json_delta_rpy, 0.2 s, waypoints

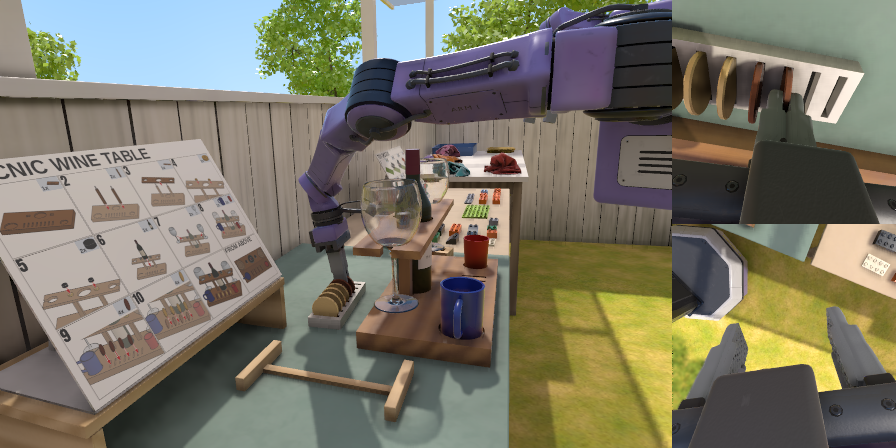R 430 -297 1125, 10 18 -98, 87 -50 -1, 70. L 593 229 813, -15 -9 -98, 53 -85 0, 5. Base. Camera -105 809 1153, 75 -62 -24, -64 -76 -5

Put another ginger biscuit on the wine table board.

{"left": {"position": {"x": -0.8, "y": -0.4, "z": 11.4}, "grip": 0.06}}
